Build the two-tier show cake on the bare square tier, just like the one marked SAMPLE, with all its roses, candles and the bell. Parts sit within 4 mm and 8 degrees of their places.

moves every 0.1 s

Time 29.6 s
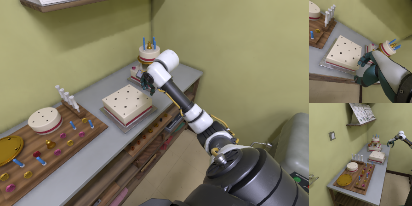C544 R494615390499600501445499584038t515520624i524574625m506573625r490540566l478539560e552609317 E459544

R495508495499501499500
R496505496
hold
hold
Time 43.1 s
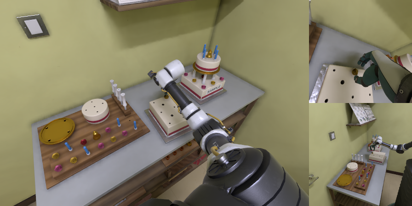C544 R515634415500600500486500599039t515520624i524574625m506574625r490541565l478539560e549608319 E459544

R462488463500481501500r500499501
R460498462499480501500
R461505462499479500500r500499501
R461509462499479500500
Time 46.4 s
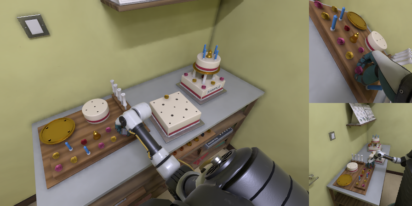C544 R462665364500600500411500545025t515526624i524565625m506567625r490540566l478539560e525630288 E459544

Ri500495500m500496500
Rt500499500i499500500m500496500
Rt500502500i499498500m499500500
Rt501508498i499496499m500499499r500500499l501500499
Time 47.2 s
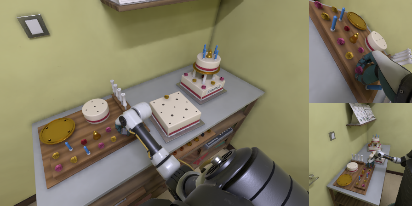C544 R462664364500600500411500545020t514528624i524563626m506564625r490540563l479539557e525630289 E459544

R501465500500501500500
R503455503500502500500r500500497l500500498
R510450508500504500500r500501497l500500498
R517450514500507500500t502512497m500495498l500500498
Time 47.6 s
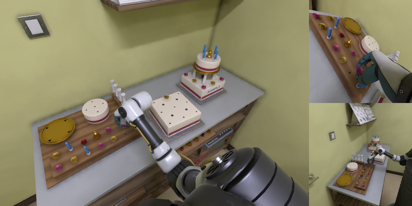C544 R464648366499600500412499547020t514528624i524562626m506564625r490540559l479540554e526628294 E459544

R526456522500510500500i499493498r500501498l500501498
R532464527499512500500r500501498l500501498
R537473531499514500500
R540479533500516500500
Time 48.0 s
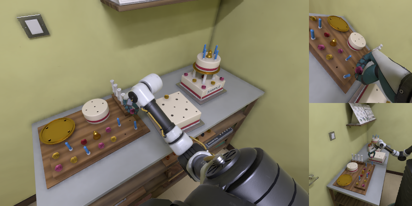C544 R476633376499600500421500561020t515528624i524562626m507564625r490541557l478541552e537622306 E459544

R542486534500517499500r499501499l500501499
R542491535500517499500
R542496535500517500500
R543498536501517500500
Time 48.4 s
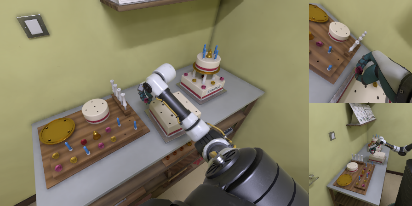C544 R493630391500600499438501578020t515528624i524562626m507564625r490542556l478542551e552613313 E459544

R543501536501517500500
R542503536501516500500t502510497i499494498m499496498r500501500
R543506536501517500500t502512497i499493498m499495498
R542507536501517499500t502513497
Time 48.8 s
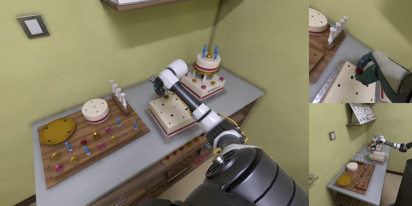C544 R511631406499600500458500591020t515528624i524562626m506564625r490543556l478542551e559606317 E459544

R542509535500517499500t502515497i498492498m500494498
R542510535500516499500
R540512534501516499500t502514496i498491497
R538513532501515500500
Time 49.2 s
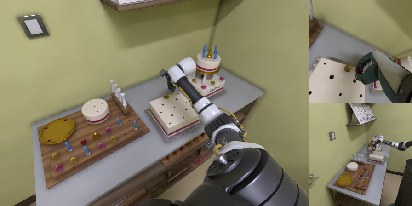C544 R528636421499600499480501598019t515529625i524563626m506564625r490543556l478542551e557602321 E459544

R531514525501513500500
R523512519501510499500
R512508509
R503502502
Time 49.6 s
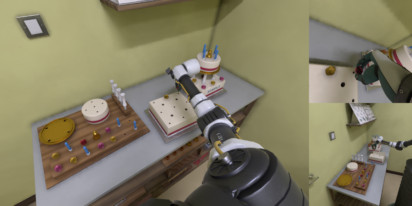C544 R539641430499600499494500600019t515529624i524562626m506563625r490543556l478542551e551599325 E459544

Rt502512497i498493498m500495498
Rt502510498i499494498m500497499
hold
hold
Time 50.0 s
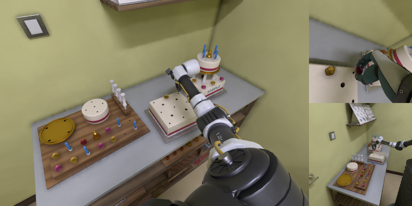C544 R539642430500600500494500600020t515528624i524563626m506563625r490543556l478542551e551600325 E459544

hold
R500499498
R500500497501500500500
R501502497
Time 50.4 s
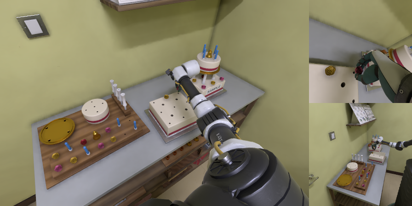C544 R539642430500600500494500600020t515528625i525563626m506563625r490543556l478542551e551600325 E459544

R501503498
R500504499
R499504498
R499503498
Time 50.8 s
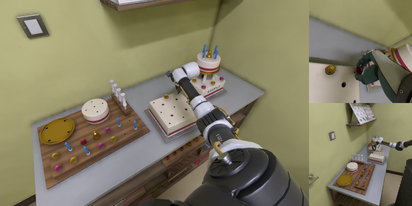C544 R539645429500600501494499600020t515528625i525563626m506563625r490543556l478542551e551601324 E459544

R500504498
R500504498
R500504498
R499504498
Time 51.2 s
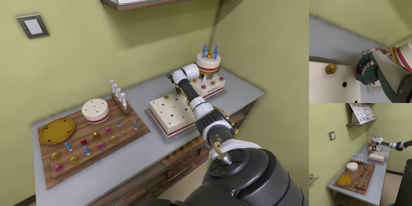C544 R539647429500600501494499600020t515528625i525563626m506563625r490543556l478542551e550601324 E459544

R499504498
R499504498501500500500
R500504498
R500504498
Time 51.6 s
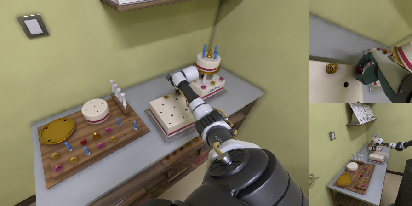C544 R539650429500600501494499600020t515528625i525563626m506563625r490543556l478542551e550602324 E459544

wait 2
Rt501509498
Rt500503499i499498499m500499499
Rt500499500i500501500m500501500
Rt500497500i500503500m500503500
